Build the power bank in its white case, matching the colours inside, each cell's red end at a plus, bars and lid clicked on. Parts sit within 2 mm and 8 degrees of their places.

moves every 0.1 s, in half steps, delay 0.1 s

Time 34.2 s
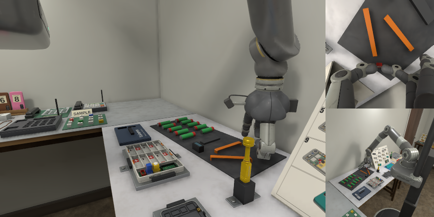C513 R565556360502600505534495594009t500482658i530608670m500514660r470611668e513406325

R455476490t500503499i500495503m500495498r500494504
R439490487i500498501r500495503
R428498485i500498501r500495503
R420500483i500498501r500497501
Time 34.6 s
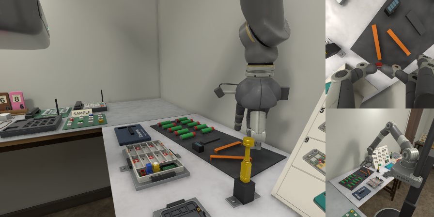C513 R556551358502600505534495594009t500482658i530604672m500514660r470605671e510399324

R420500483500502502500
R422500484500510502500r500498501
R422500482500524500500
R420500483500554502500
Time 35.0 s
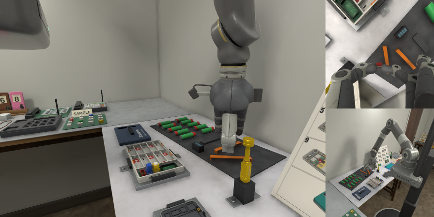C513 R536551354502600505540494592009t500482658i530602673m500514660r470601673e505389330

R420500483500584502500
R422500484498598502500
R422500484498602502500
R420500483498604502500
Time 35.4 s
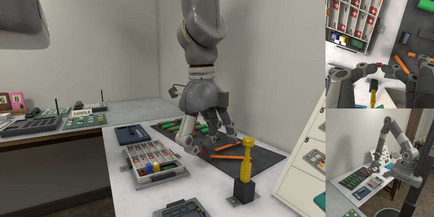C513 R518551350504600503587495549009t500482658i530602673m500514660r470600674e499384343

R420500483500606502500
R422500484500606502500
R424500484500604502500
R424502484500604502500
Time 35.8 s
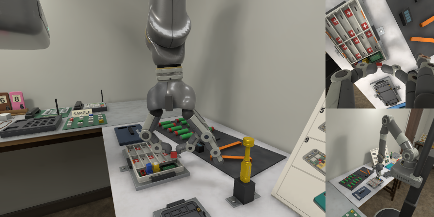C513 R500551347504600499595496469009t500482658i530602673m500514660r470600674e497383347

R430502485500602502500
R445506488500590500500
R465514492502572500500
R483520495502540502500
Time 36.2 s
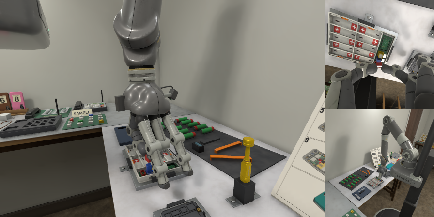C513 R486552344502600497549496413009t500482658i530602673m500514660r470600674e501386340

R494520499500514500500
R498514502500502500500
R500504502500500500500
hold
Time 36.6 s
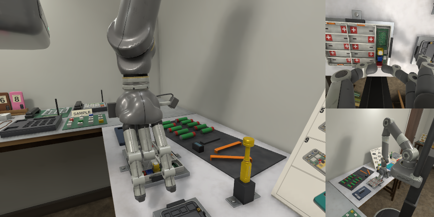C513 R485555343501600497538497407009t500482658i530602673m500514660r470600674e504389338

hold
R500506498
R501512496
R500512498
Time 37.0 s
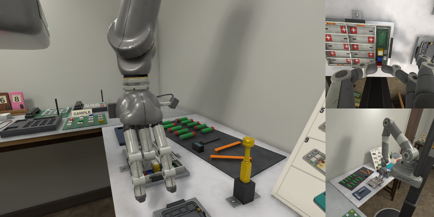C513 R485556343501600497538497407009t500482658i530602673m500514660r470600674e505391338

R500508500498502498500
R500508500
R500508500500500500500
R500508500
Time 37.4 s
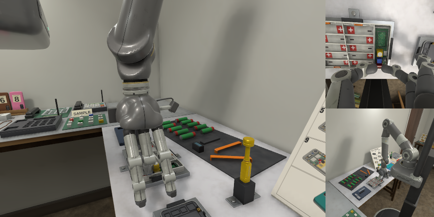C513 R485558343502600496537496407009t500482658i530602673m500514660r470600674e506393338

R500506500
hold
hold
hold
